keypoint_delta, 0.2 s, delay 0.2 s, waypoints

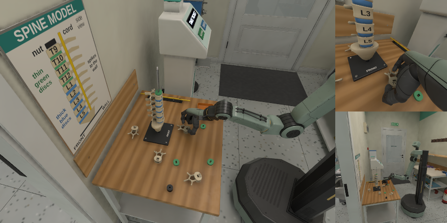R 93 772 649, -36 92 -15, -39 0 92, 31, tips 21 21 131, 21 91 132, 8 52 89, -13 49 80. Base. Camera 825, -1 71 71, 100 1 0

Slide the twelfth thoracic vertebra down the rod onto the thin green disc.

R518503475452492545496491544t500500500i500500500m500500500r500500499 B499500500
